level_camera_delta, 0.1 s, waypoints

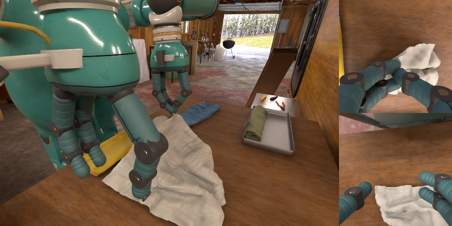R -56 136 150, 8 100 -5, -84 9 54, 60, tips 0 -39 146, 12 37 147, -12 38 147. L 13 168 410, 11 99 -8, 88 -13 -46, 0, tips 0 5 145, 12 -2 146, -12 2 144. Base. Camera 1138, 1 41 91, 100 -3 0

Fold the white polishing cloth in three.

R500501501500500499499t500500500i500500500m500500500 L505529534500498499501t500474482i500521487m500516490 B500500500
